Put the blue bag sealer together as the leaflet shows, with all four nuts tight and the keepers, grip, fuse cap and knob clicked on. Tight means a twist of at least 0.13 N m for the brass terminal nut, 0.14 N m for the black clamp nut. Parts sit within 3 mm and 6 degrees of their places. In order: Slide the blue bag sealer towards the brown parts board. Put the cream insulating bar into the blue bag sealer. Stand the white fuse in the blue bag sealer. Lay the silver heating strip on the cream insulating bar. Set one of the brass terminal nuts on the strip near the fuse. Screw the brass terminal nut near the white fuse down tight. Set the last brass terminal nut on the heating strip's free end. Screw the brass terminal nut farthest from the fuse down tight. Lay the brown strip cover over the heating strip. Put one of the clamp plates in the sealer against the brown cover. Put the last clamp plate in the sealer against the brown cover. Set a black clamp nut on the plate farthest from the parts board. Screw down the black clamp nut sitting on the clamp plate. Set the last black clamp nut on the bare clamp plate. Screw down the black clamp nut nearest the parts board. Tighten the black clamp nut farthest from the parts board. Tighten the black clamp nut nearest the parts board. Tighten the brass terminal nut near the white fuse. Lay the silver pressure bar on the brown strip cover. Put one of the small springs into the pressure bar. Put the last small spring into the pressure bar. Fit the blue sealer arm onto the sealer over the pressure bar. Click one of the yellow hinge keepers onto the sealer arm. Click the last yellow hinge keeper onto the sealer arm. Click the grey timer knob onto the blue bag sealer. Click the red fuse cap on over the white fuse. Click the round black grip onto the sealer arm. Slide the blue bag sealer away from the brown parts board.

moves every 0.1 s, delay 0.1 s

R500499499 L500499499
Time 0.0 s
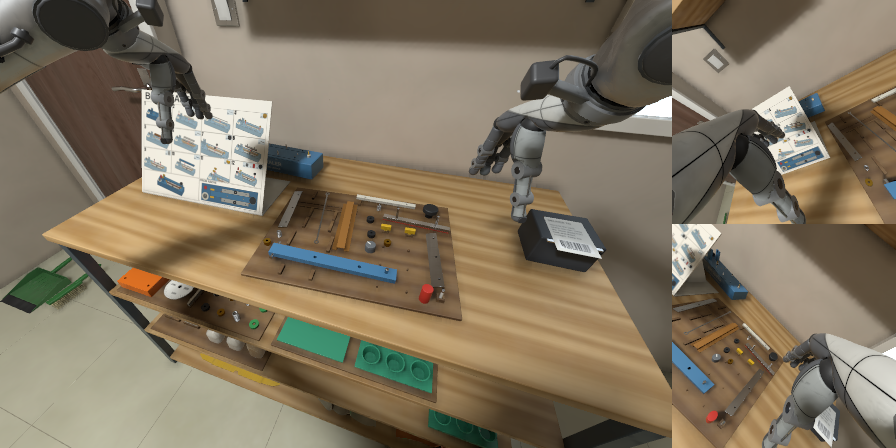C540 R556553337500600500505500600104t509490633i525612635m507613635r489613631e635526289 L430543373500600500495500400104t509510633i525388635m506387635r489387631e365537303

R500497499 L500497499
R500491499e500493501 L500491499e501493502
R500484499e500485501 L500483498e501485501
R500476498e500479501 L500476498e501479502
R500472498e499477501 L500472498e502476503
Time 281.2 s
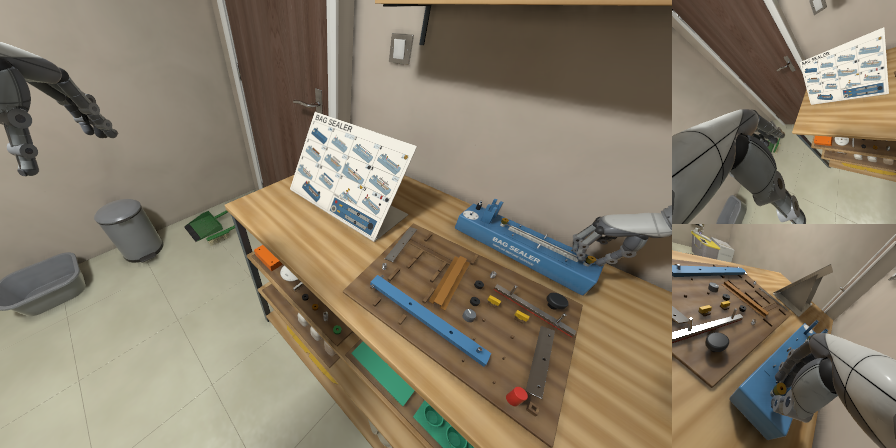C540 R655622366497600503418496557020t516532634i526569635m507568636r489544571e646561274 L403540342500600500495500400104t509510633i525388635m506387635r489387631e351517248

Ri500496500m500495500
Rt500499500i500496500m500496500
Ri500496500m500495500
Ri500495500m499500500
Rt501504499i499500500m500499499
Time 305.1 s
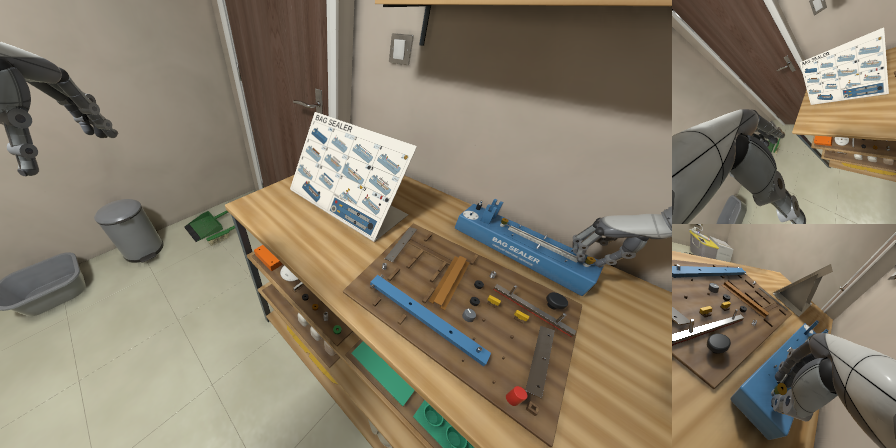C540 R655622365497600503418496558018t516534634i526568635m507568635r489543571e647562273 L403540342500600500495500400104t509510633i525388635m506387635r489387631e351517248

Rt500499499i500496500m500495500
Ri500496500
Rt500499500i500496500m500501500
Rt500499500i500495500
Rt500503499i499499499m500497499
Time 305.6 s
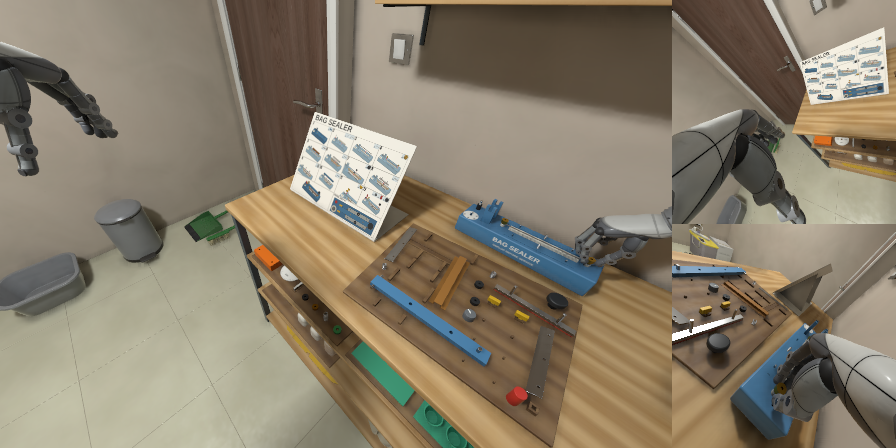C540 R655622365497600503418496558013t516534634i526562636m507564635r489543571e647562273 L403540342500600500495500400104t509510633i525388635m506387635r489387631e351517248

Rt500506499i499498499m500495499r500500497
R500499499500502500500t500504499i499499499
R499499499500515500500t500505499i499497499r500500497
R499499499500530500500t500506499r500500497
R499498498500538500500t500507498i499496498r500500497
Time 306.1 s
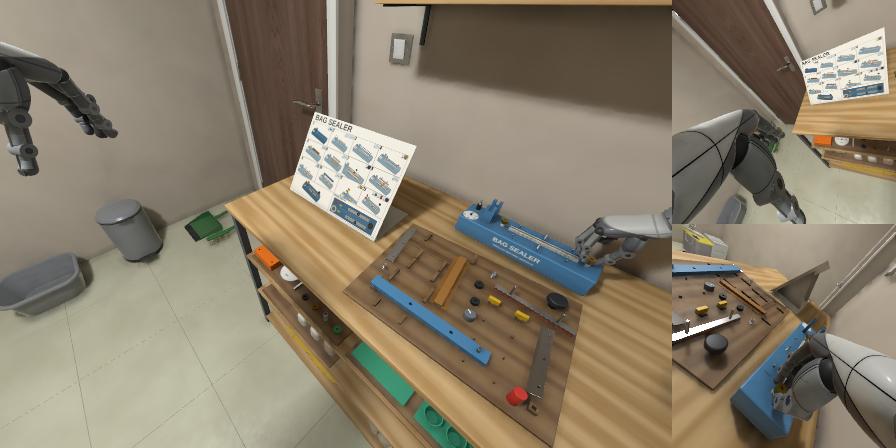C540 R655622365497600502423496564010t516535634i526562635m507561635r489543568e648561270 L403540342500600500495500400104t509510633i525388635m506387635r489387631e351516248

R499498498501540499500t500507497m499497498r500500497e508468469
R499499499501539499500t500509497i499494498m499495498r500501497
R499498499501537500500t500508498r500501497
R499498499502535500500t500508498i498496499m500495498r500501497
R498499499502534500500t499507498m500496498r500501498
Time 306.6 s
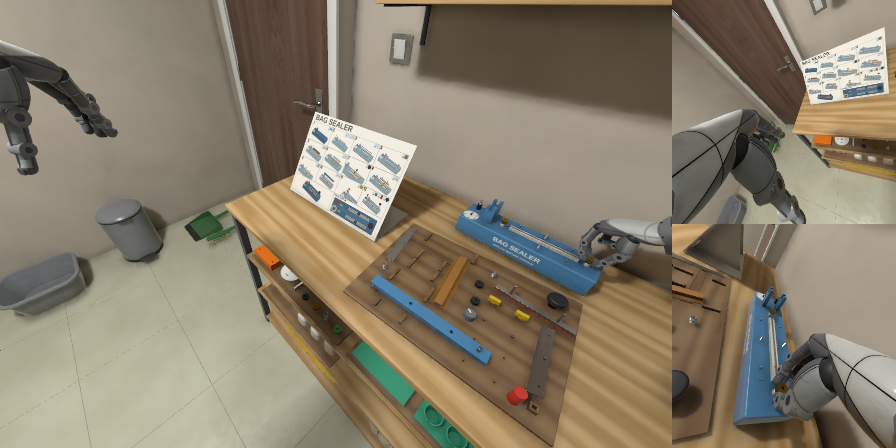C540 R655622365500600502481498598008t516537633i526561635m506561635r489544563e652548256 L403540342500600500495500400104t509510633i525388635m506387635r489387631e351517249

R498499499501536500500t500508498m500496498e501503496
R498499499501543500500t499508498r500502499
R498499500501549500500t499508498
R498499500501554500500t499507497e497525525
R499499501500557500500t499507497m500495497
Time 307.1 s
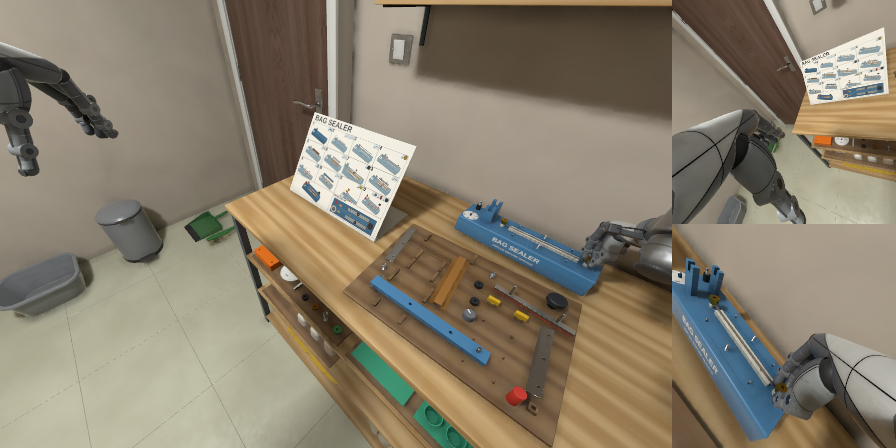C540 R654622365502600503551497586008t516537634i525562635m506562635r489547561e652551255 L403540342500600500495500400104t509510633i525388635m506387635r489387631e351517248

R499499501499559499500t499508497
R499498500499560499500t499508498e481528554
R498498500498555499500t499509498m500496499
R498498500498548499500t499509498i500497499
R498498499498530500500t499509497
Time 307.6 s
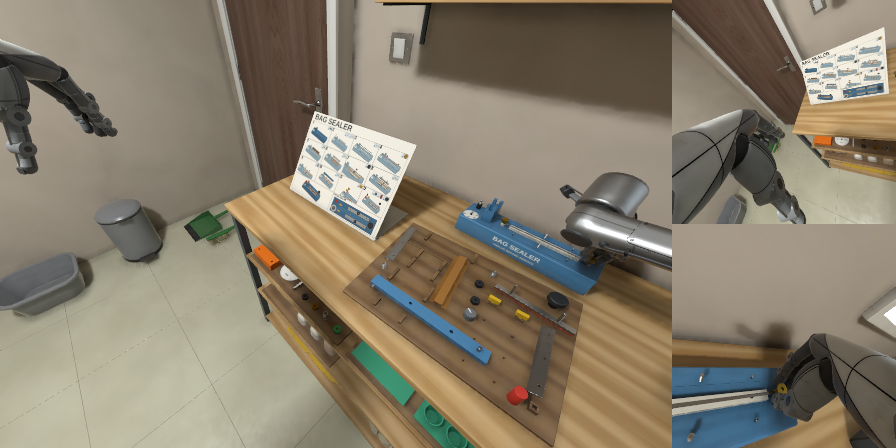C540 R655621365503600501600497501009t516536634i525561635m506561635r489547560e645563276 L403539342500600500495500400104t509510633i525388635m506387635r489387631e351517249

R498499499498513500500t498509497
Rt498509497m500495497
Rt498505499i499499500m500497498
Rt498504499
R499498499500499500500t499502500i500499500m500498500
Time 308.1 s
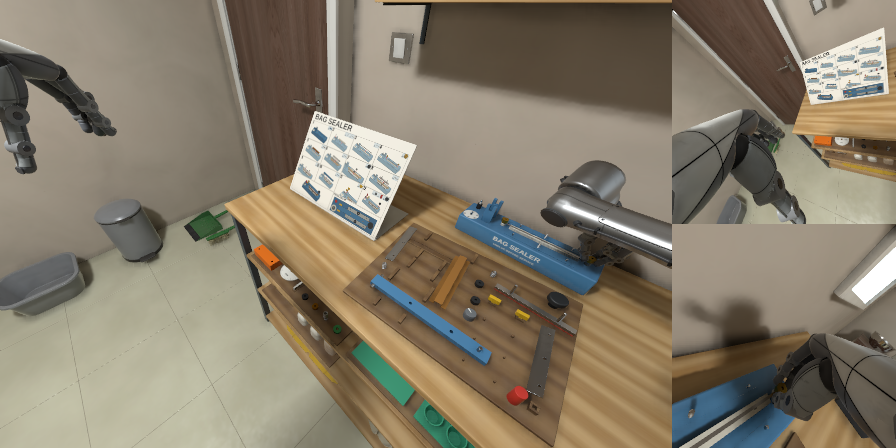C540 R654621365504600499597496474009t516537633i526562635m507562635r489547560e641567284 L403539342500600500495500400104t509510633i525388635m506387635r489387631e351517248

R499499499500498500500t500500499i500499499m500499500
R499499499500497500500t500499500i500500499m500500499
R499499499500494500500m500500499
R499499499500482500500t500499500i500501500m500501500
R500499499500467500500t500497500i500502500m500502500
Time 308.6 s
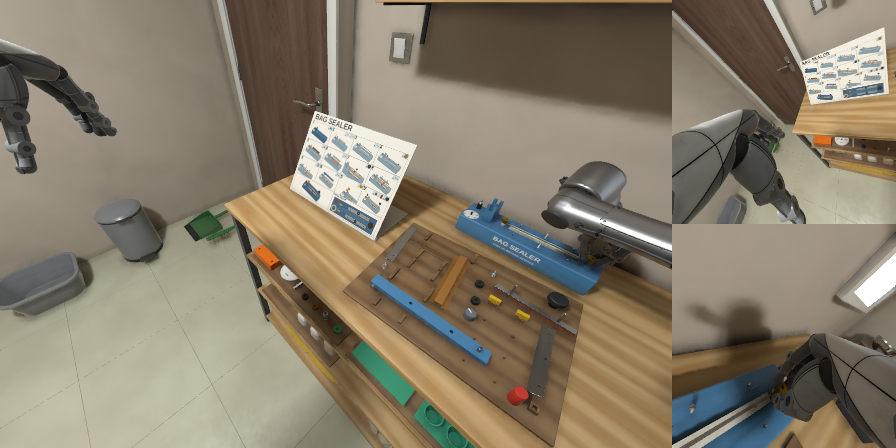C540 R654621365504600499598496479012t516535634i526563635m507563635r489547560e641566283 L403539342500600500495500400104t509510633i525388635m506387635r489387631e351517248

R500499498501454501500i500503500m500503500e519479461
R500499498501446501500t500499500i500502500
R500498498501443501500t500501500
R500499498501442501500t500500501i500502500m500503500r500498505
R500498498501442501500i500503500r500497507
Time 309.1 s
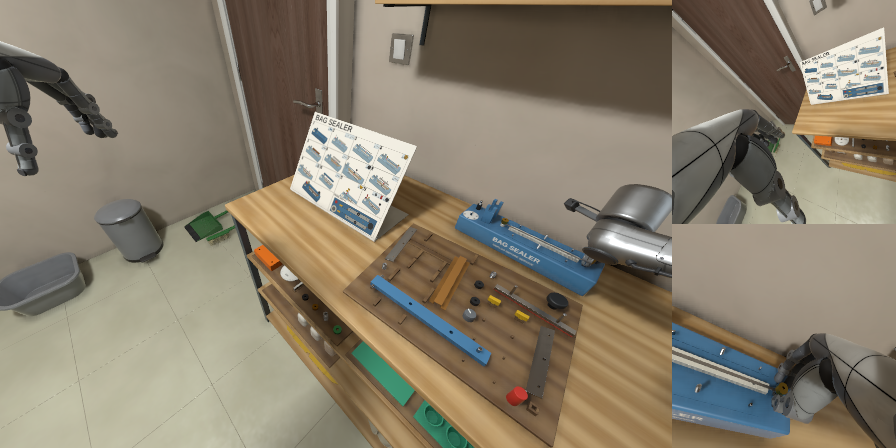C540 R654622366504600501583496556017t516533633i526566635m507567635r489547560e650557264 L403540342500600500495500400104t509510633i525388635m506387635r489387631e351517248

R500498498501443501500t500499500r500497507e503471478
R502498498502451501500t500499500r500499505
R503497499502461501500r500500503
R502498499501466501500i499499500r500500502
R501498500501467501500
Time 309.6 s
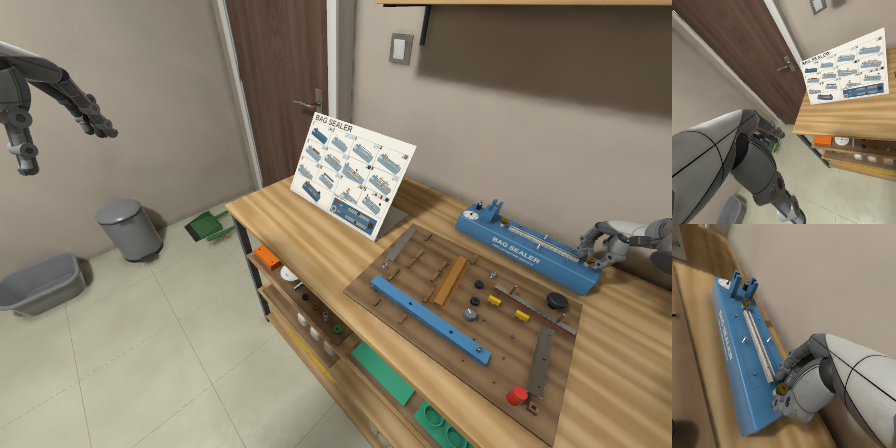C540 R654622365502600503505497600021t516532634i526569635m507569635r489543570e652545254 L403540342500600500495500400104t509510633i525388635m506387635r489387631e351517248

R500498500500465501500e499520515
R498498499500463500500e498535517 Le499502503
R497499498500461501500i501496500
R496499497499458501500
R495499497499459501500i502494499
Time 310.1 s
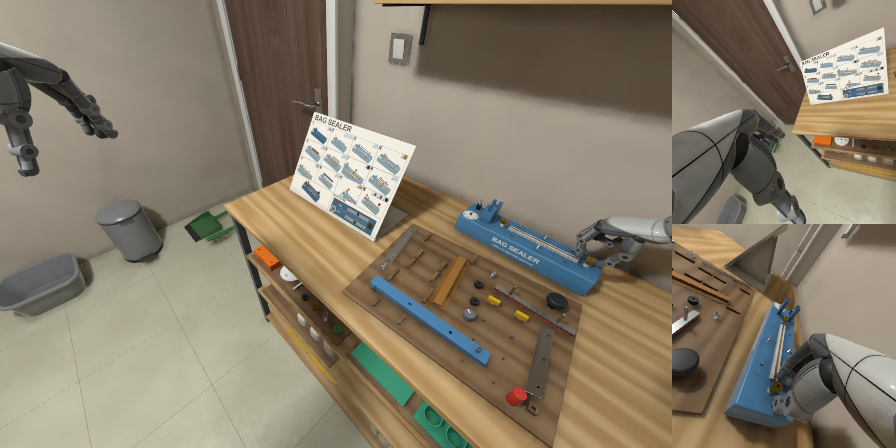C540 R655622366498600505439495579022t515532634i524572636m507569635r489543571e649558265 L403540342500600500495500400104t509510633i525388635m506387635r489387631e350517248

R495499496499474500500
Ri501500499
Ri500502500
hold
R500499499499500500500t500502500i500499500m500498500r500500501
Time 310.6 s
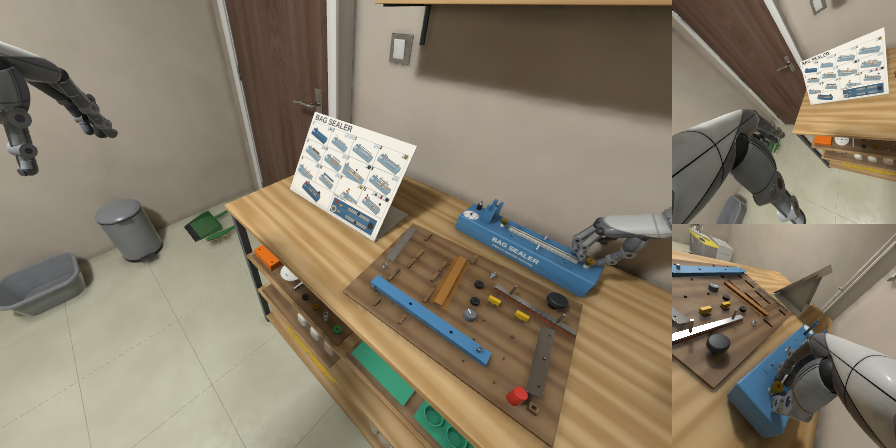C540 R654622365497600504418495557020t515532634i526568635m507569635r489543571e647562272 L403540342500600500495500400104t509510633i525388635m506387635r489387631e351517248

Rt501505500i500496500m500495500
Ri500496500m500495500
Rt501505500i500496500m500495500
Rt501504500i500501500m500495500
Rt500499500m500495500
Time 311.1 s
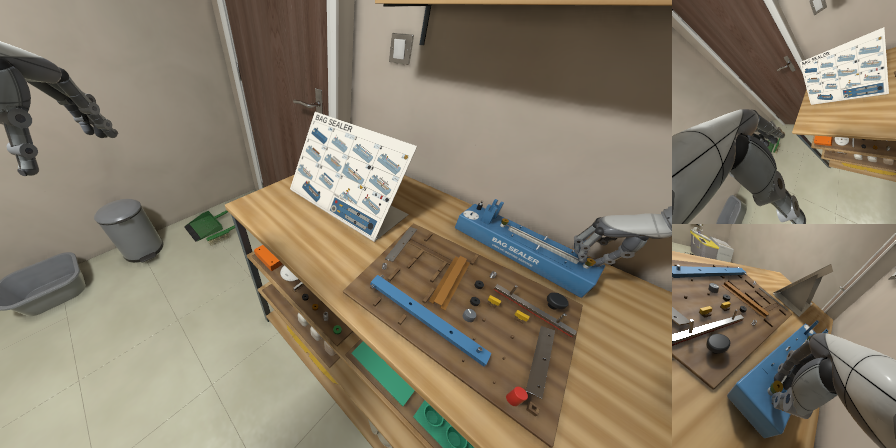C540 R655622365497600503418496557011t516537635i526566636m507563636r489543572e647562273 L403540342500600500495500400104t509510633i525388635m506387635r489387631e351517248

Rm500495500
Rm500495500
Rt500505499i499497499m500499499
Rt501510498i499495499m500499498r500500498
Rt501513496i499494498m500498497r500500497
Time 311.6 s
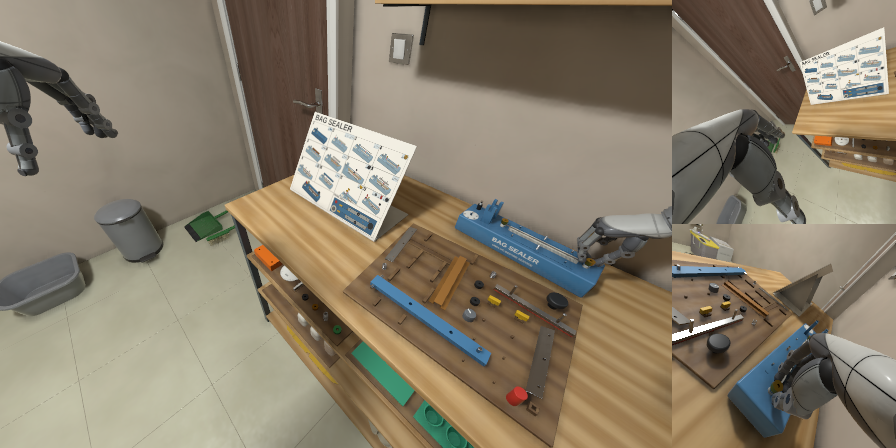C540 R655622365497600503418496557009t516537634i526567635m507557635r489543572e647562273 L403540342500600500495500400104t509510633i525388635m506387635r489387631e351517248

Rt501511496i499494498r500500497
R499499499500503500500t501510497i499493498r500500497
R499499499500518500500t500509497m500499500r500500497
R499499498500533500500t500509497r500500497
R499499498500540500500t500510497r500500497
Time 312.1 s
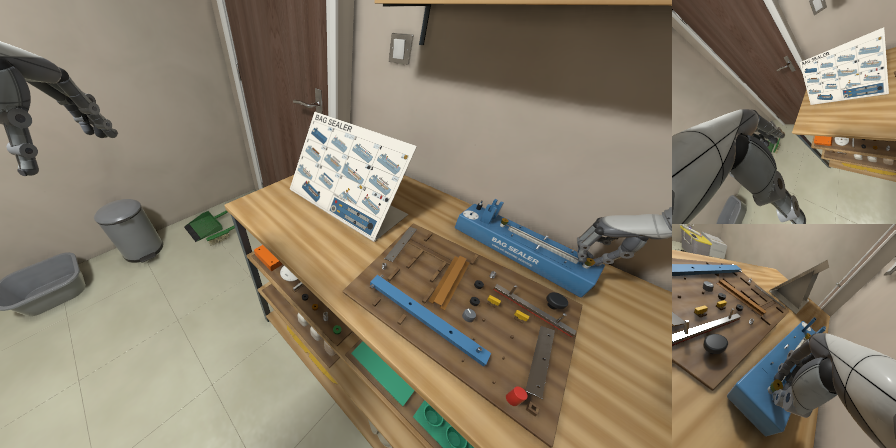C540 R655622365497600502424496565005t517539634i526566635m507555632r489543567e648560269 L403540342500600500495500400104t509510633i525388635m506387635r489387631e351517248

R498499498501540500500t500510497r500501497e507468470
R497499499501539500500t500510497r500501497
R496499499501537500500t500510497i499496499
R495499499501535500500t500510497r500501498
R495499500501533500500t500511497
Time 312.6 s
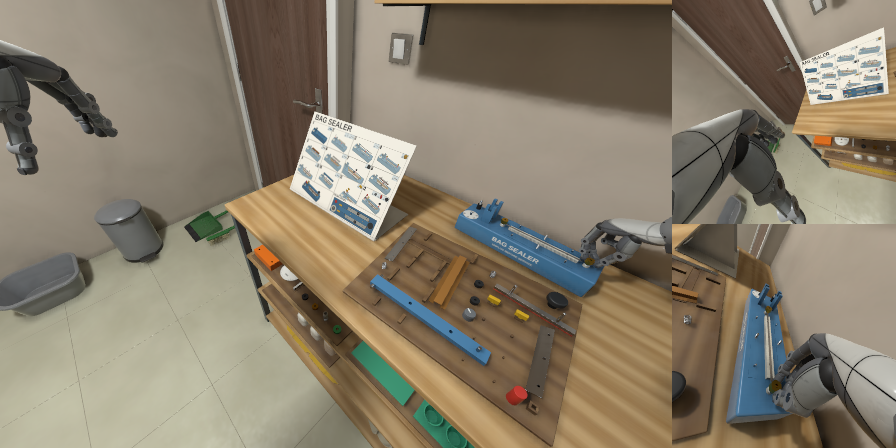C540 R656622365500600502490498600004t517539634i525564635m507554633r489544562e652546254 L403539342500600500495500400104t509510633i525388635m506387635r489387631e350517249

R494499501501537500500t501511497r500501499
R494499502501543500500t501512496r499502499
R495499503502549499500t501512496i500498499e499520515
R495499504502555499500t501513496e495525529 Le500500501
R496499505501559499500t501514496i499497499e490531543
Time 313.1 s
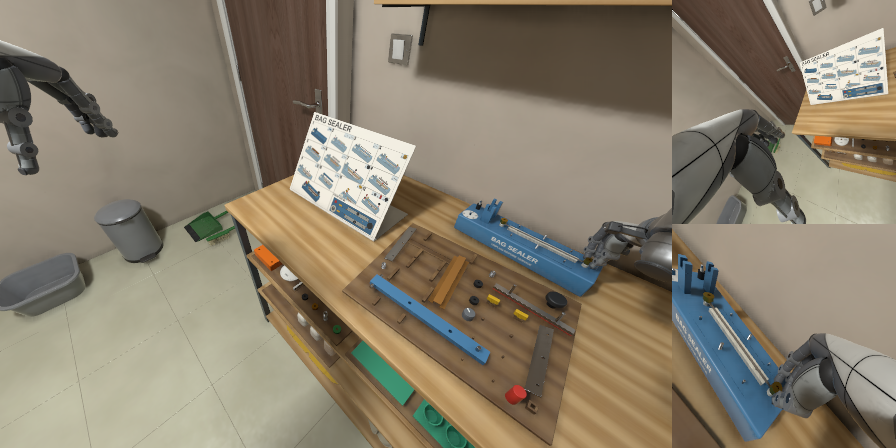C540 R655622365502600502553498585006t516536635i525563635m507554633r489547560e652551256 L403540342500600500495500400104t509510633i525388635m506387635r489387631e350517249

R497499506500560499500t502516495e485534551 Le500504502
R499499505499559499500t502516495e479532557
R499499504499554499500t502516496e476528555
R499498504499546499500t502515496e476520548
R499498503499527499500t502515496
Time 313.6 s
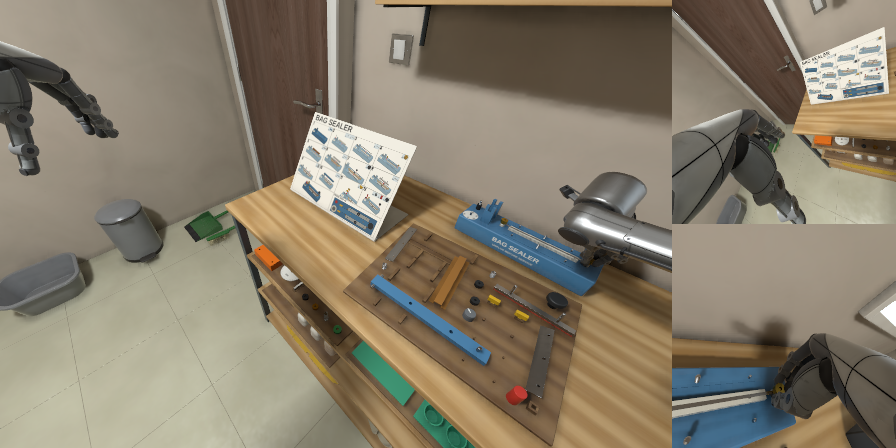C540 R655622365503600500600497498007t516536635i525563634m507555633r488547560e645565277 L403540342500600500495500400104t509510633i525388635m506387635r489387631e351517249

Rt501514496
R500499501t501512496m500497499
R500499501500500499500
hold
Rt501508498i500496499m500498499
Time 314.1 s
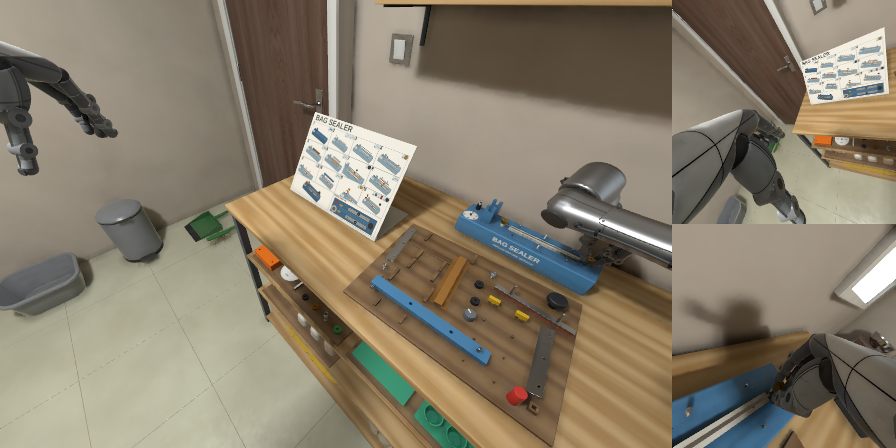C540 R654622365504600498597496475007t516537634i525564635m507557634r488547560e641567284 L403540342500600500495500400104t509510633i525388635m506387635r489387631e351516248

Rt500502500i500499500m500499500
R500499502500498500500t500499500i500501500m500501500
R500499501500496500500
R500499501501492500500i500501500m500501500
R500499501501479500500t500499500i500501500m500502500
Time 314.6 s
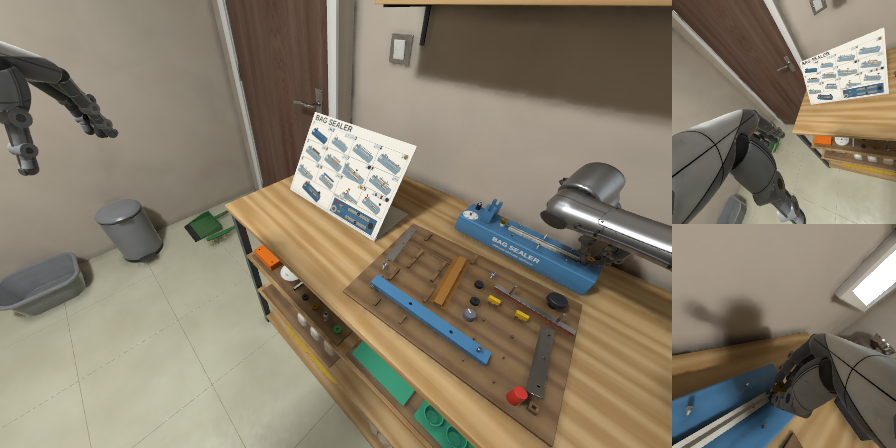C540 R654622365504600498598496478010t516535635i525566635m506557634r488547560e642567283 L403540342500600500495500400104t509510633i525388635m506387635r489387631e351516248

R500499500500464500500t500497500i500504500m500504500
R500499500500452500500t499495500i500505500m501510501r500498504
R500499499501445501500t500497499m501512501r500499505e519473453
R500499498501442501500i500501500m501511501r500499506
R500498497501441501500t500501500i500499500m500503501r501499506
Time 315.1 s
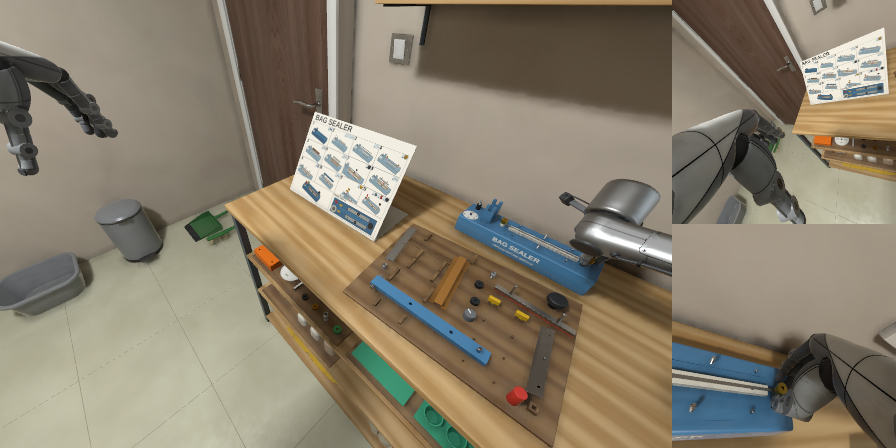C540 R654622365504600501586496551023t515531634i525571635m507570635r488546564e650556263 L403540342500600500495500400104t509510633i525388635m506387635r489387631e351516248

R500498497501441501500m500498500
R501498498501445501500r500498504e502473482
R502498499501453501500m500498500r500499502
R502497500502462501500
R501498499501467501500
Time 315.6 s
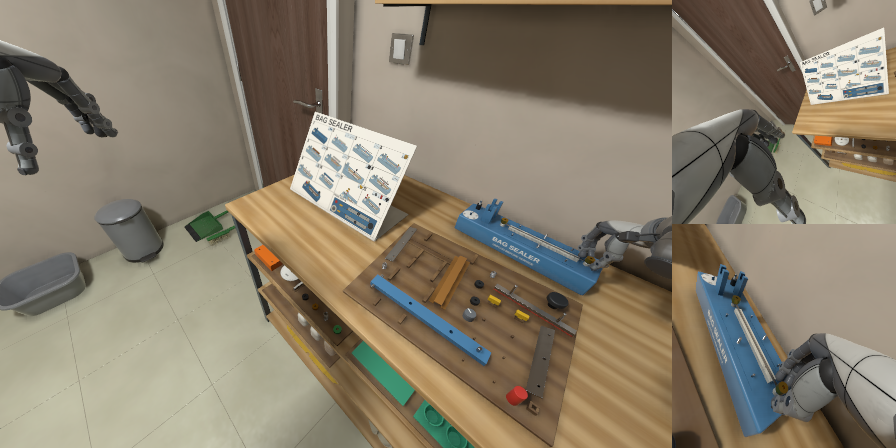C540 R654622365502600502516497599022t515532635i525571636m507569635r489543571e652546254 L403539342500600500495500400104t509510633i525388635m506387635r489387631e351517248

R500498499501467501500i501496500
R498498499500465501500i501494499e498518515
R495498499500463501500i501492499e498535518 Le499504505
R495498498499461500500e495540524
R497499497499458500500i501495499
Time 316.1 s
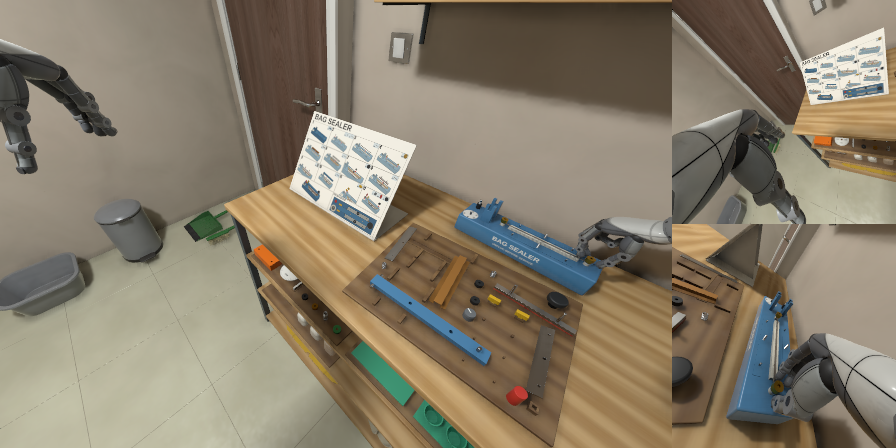C540 R655621366499600505456496590022t515532635i525571636m507569635r489543571e651551259 L403539342500600500495500400104t509510633i525388635m506387635r489387631e350517248

R496499496498461501500
R497499497499476501500i501498499
Ri501500499
R500499498
hold
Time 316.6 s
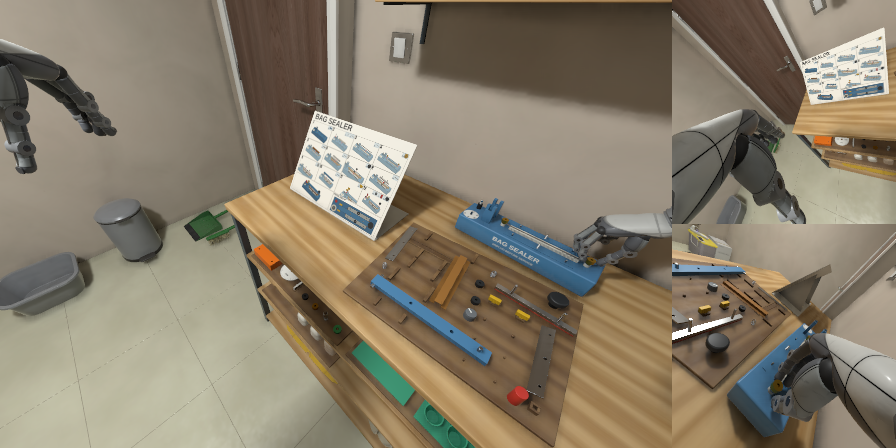C540 R655621365497600504418495558020t515532635i526568635m507569635r489543571e647561272 L403539342500600500495500400104t509510633i525388635m506387635r489387631e351517248

Ri499500500
Rt500502499i499501500
Rt501505500i499502501m500496500
Rt501505500m500495500
Rm500495500
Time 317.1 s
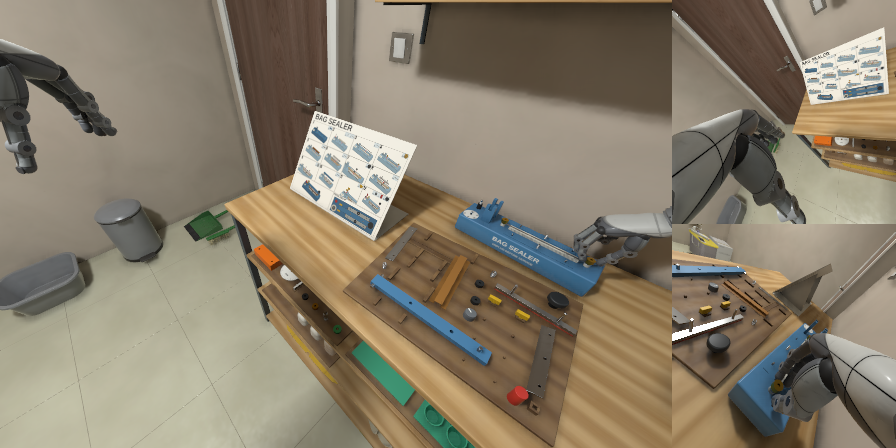C540 R655621365497600503418496558017t516535634i526570635m507567635r489543571e647561272 L403539342500600500495500400104t509510633i525388635m506387635r489387631e351517248

R499499499t501504500m500495500
Rt501504500m500495500
R499499499500499500500t501504500m500495500
Rt500499500m500495500
R499499499500500500500t500502499i500498499m500499499
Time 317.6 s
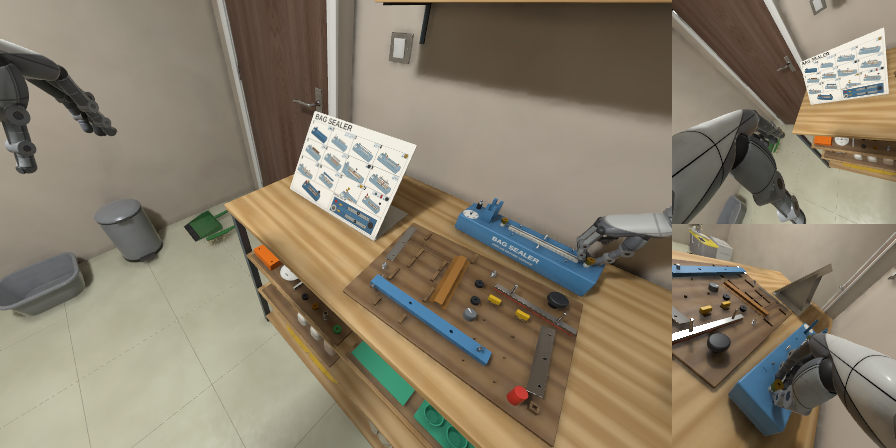C540 R655621365497600503418496557009t517539635i526570636m507559635r489543571e647561273 L403539342500600500495500400104t509510633i525388635m506387635r489387631e351517248

Rt501507498i500496499m499499499r500500499
Rt501510497i500495499m499498498r500500497
R499498499500512500500t500506499i500498500m500499500r500500497
R499498499500529500500t500506498i499497499r500500497
R498498498500538500500t500505498m500501500r500500497
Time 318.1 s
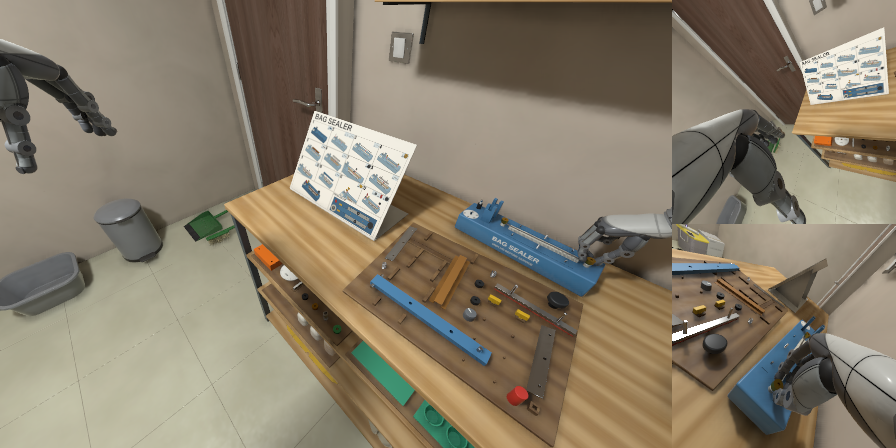C540 R655622365497600502425496566006t517540634i527569635m507556634r489544568e647561270 L403539342500600500495500400104t509510633i525388635m506387635r489387631e351517248

R499498499501540499500t501506498r500500497e509470469
R500499501501540499500t501508498r500501497
R501499502502538500500t501510497i497497499m500499499r500501497
R498500501502536500500t501510497i499497499m500498499
R496499501502534500500t501512496m500498499r500501498e501494492
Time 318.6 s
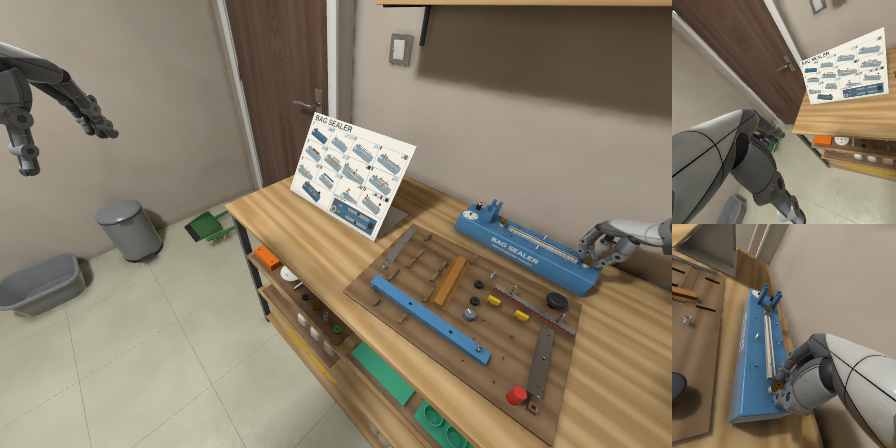C540 R655622365500600503485498599006t517539635i525567635m506556633r489545563e652549256 L403540342500600500495500400104t509510633i525388635m506387635r489387631e351517249

R495499501501535500500t501513496r500501498e500500499
R495499502501541500500t501513496m500499500e500511505
R496499503501547499500t501513496r500501499
R497499504501552499500t501513496
R498499504501557499500t501514495i500499500
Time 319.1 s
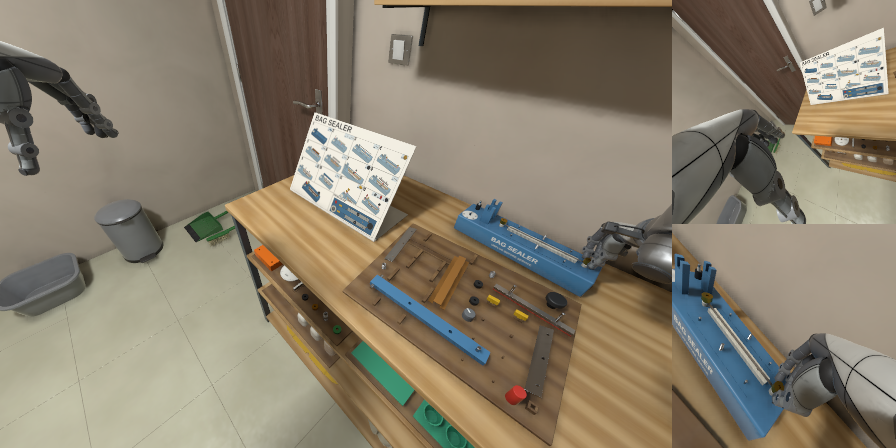C540 R655622365502600502555497583007t516537635i525566634m506555633r489546561e652550255 L403540342500600500495500400104t509510633i525388635m506387635r489387631e351517249

R499499505500560499500t502515496i500498500
R500499505500561498500t502515496e481532555
R500499505499557498500t502515496e477525555
R499498504499551499500t502515496e475523552
R499498503498535499500t502515495e480516536
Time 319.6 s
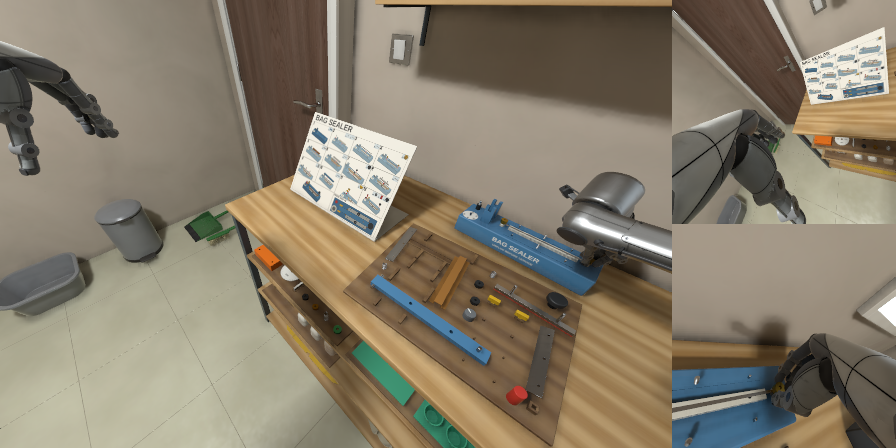C540 R655622365503600501600497496008t516537635i525565634m506557634r489546561e646564276 L403540342500600500495500400104t509510633i525388635m506387635r489387631e351517249

R500499501t502514496
R500499500499504499500
R501499500t501512496m500494497
Rt501511496
Rt500505499i500499500m500497499
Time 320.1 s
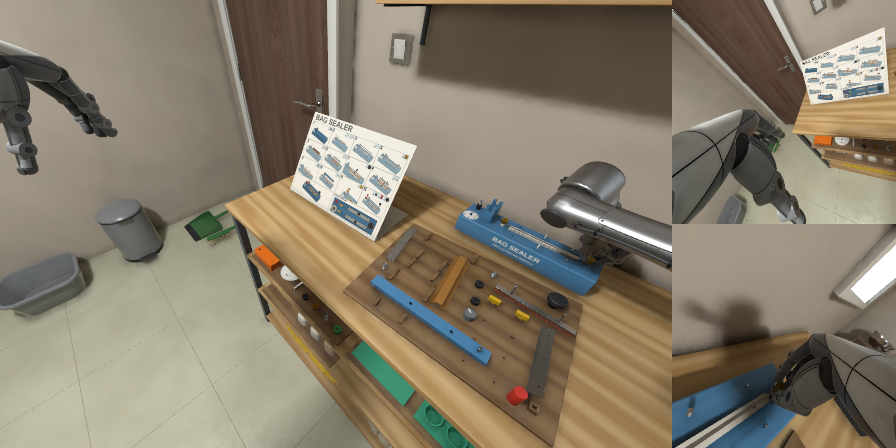C540 R654622365503600499597496474009t516538635i526565635m507560635r489546561e641568284 L403539342500600500495500400104t509510633i525388635m506387635r489387631e351517248

R501499501500499500500t500501500i500501500m500500501
R501499501500497500500t500501500m500501500
R500499500500495500500t500500499i500501500m500501500
R500499499500484500500i500502500m500501499
R500499499500470500500t500499500i500503500m500502500
R500499498500457500500t499495500i500506500m500506499r500499502
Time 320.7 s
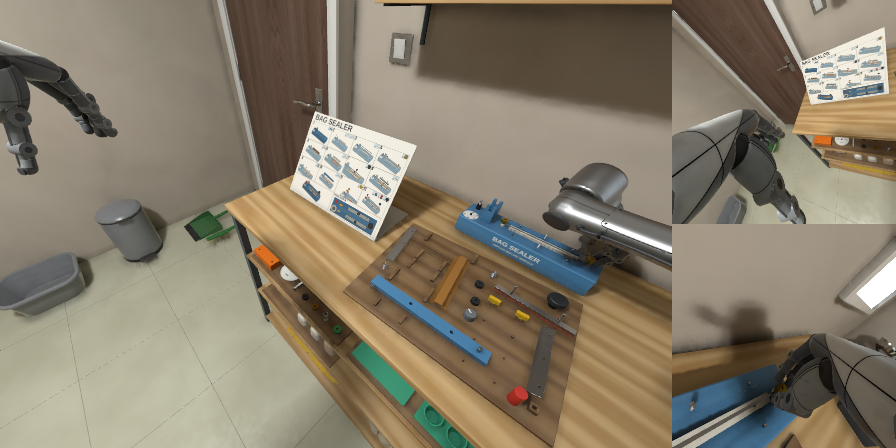C540 R654622365504600499599496485013t516536635i526567635m507563636r489546561e642567281 L403540342500600500495500400104t509510633i525388635m506387635r489387631e351517248

R501499498500447500500t499494500m500508500r500498505
R501498498501442500500t500497500i500502501r500499506e518470453
R500498498501441501500m500502500r500499506
R500498498501441501500t500502500i500498501m500499500r500499505
R500499498501441501500i500498500r500499504
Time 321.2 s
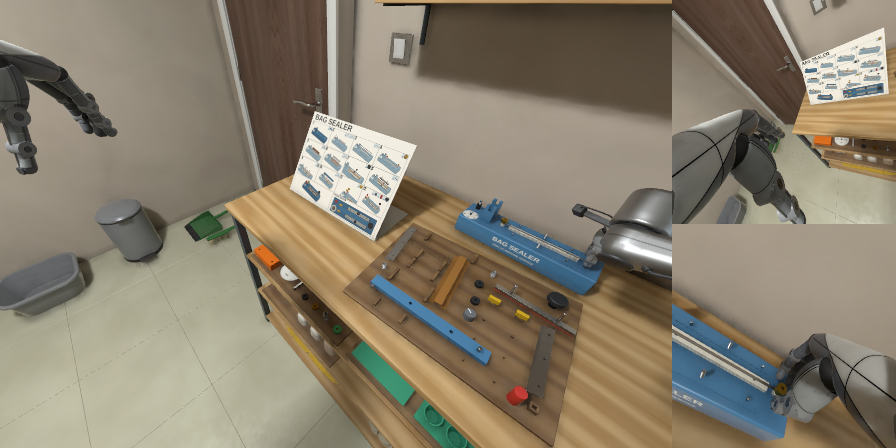C540 R654622365503600501564497576024t515531635i526572636m507570635r489544568e652552257 L403539342500600500495500400104t509510633i525388635m506387635r489387631e351517248

R501498498501448501500i500498500e501476488
R503497499502458501500 Le499501503
R503497499501465501500i500498499
R502499499501466501500
R500498500500465500500i500497499
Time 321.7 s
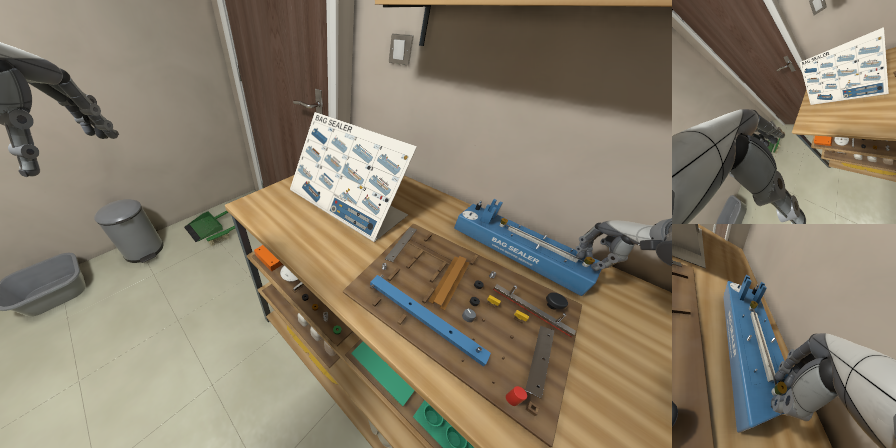C540 R655622365501600503495497600022t515532635i526571636m507569635r489543571e652545255 L403540342500600500495500400104t509510633i525388635m506387635r489387631e351517248

R497498500500464500500e498531518 Le499502504
R496498499499462501500i501494499
R498499497499459501500
R499499499500460501500i500499500
R499500500500473500500i500501501
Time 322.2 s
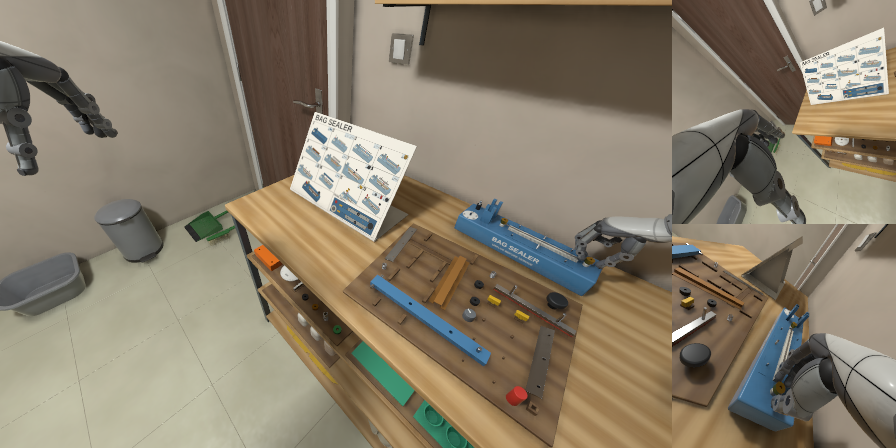C540 R655622365498600504434496575020t515532635i526568635m507569635r489543571e650557265 L403540342500600500495500400104t509510633i525388635m506387635r489387631e351517248

R499499499499489500500
Ri500501500
hold
hold
hold
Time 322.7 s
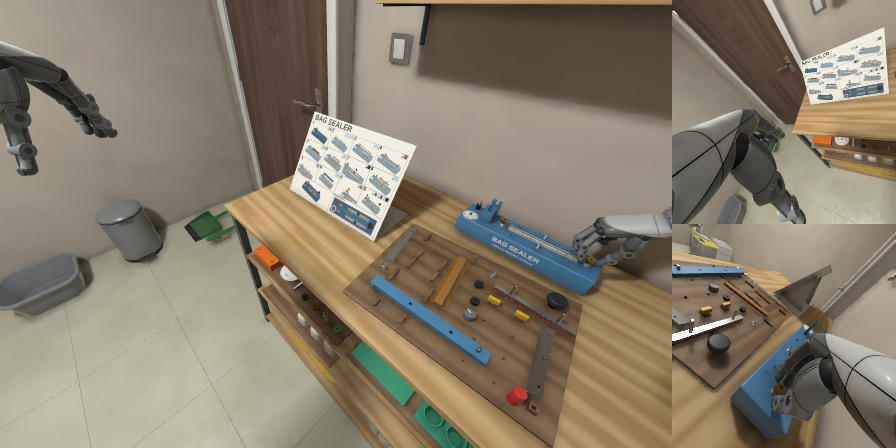C540 R654622365497600503418495558020t515532635i526569635m507569635r489543571e647561272 L403540342500600500495500400104t509510633i525388635m506387635r489387631e351517248

Rt501505500i500497500m500496500
Rt501507500i500495500m500495500
Rt501506500i500495500m500495500
Rt500501499i500495500m500495500
Ri500499500m500495500
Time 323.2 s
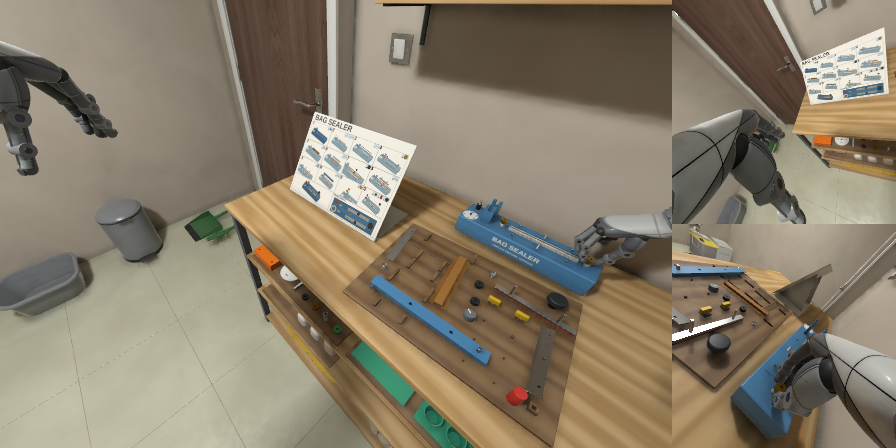C540 R655622365497600503418496558012t516536635i526565636m507564636r489543571e647562272 L403540342500600500495500400104t509510633i525388635m506387635r489387631e351517248

Rt501506498i499498499m500499499
Rt501512497i499497498m500499498r500500498
Rt502513497i499496499m500498498r500500497
R499499499500509500500t501511498r500500497
R498499499500525500500t501510498r500500497
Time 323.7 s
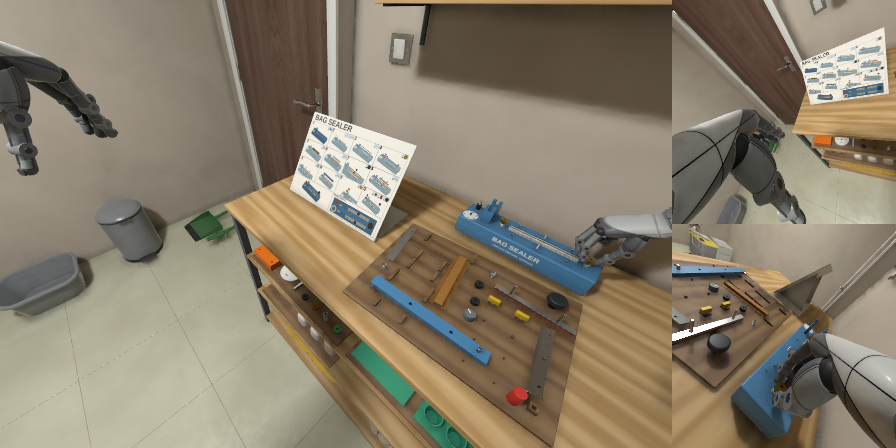C540 R655622365497600503418496558010t516538634i526565635m507563635r489544569e647562272 L403540342500600500495500400104t509510633i525388635m506387635r489387631e350517248

R497499498500537500500t501510497i499494498m500497499r500500497
R497499498500540500500t501511497r500500497
R498499499501539500500t501512496i499494498m500496498r500501497e506472475
R499499500501538499500t501512496m500495498r500501497
R499499500501537499500t501511497i498497499r500501497
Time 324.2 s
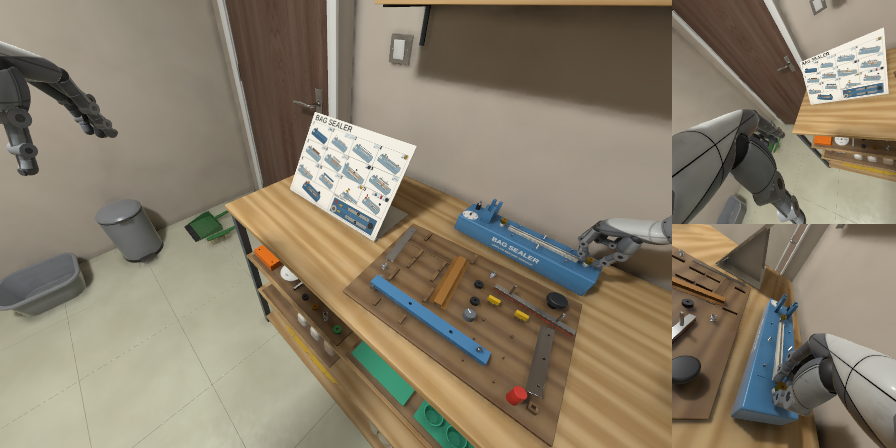C540 R654622365499600502464498593008t516538635i526563635m507563635r489544564e651552258 L403540342500600500495500400104t509510633i525388635m506387635r489387631e351517249

R498499500502536500500t501510497m500495498
R497500499502536501500t501511497m500496499r500501498e501502494
R498499500501541500500t501512496
R499499500500548500500t501513496i499495499m499495498r500502499
R499499501501555499500t501513496m499494497
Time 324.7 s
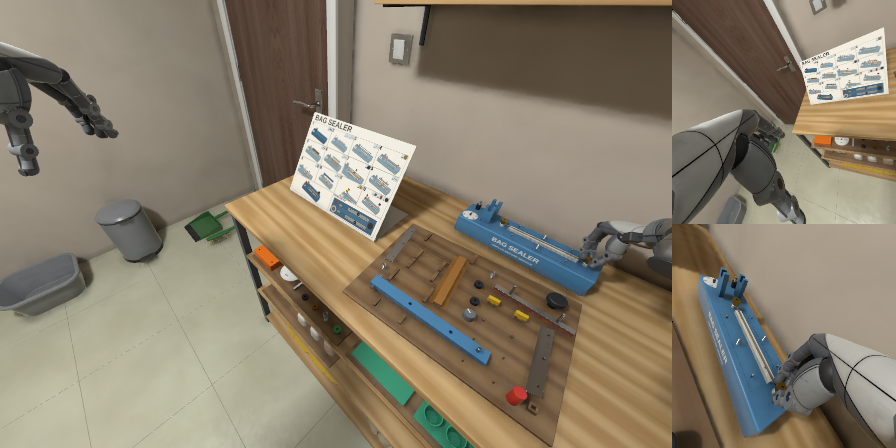C540 R654622365501600503530497595009t516538635i525563635m507564636r489546561e652548253 L403540342500600500495500400104t509510633i525388635m506387635r489387631e350517249

R500499501500559499500t501513496e492530536
R501499501500560499500t501513496
R501499499499560499500t501512496i500498498m500492496
R500499499498557499500t501513496i500498499e477527553
R500499499498552500500t501513496m500495498
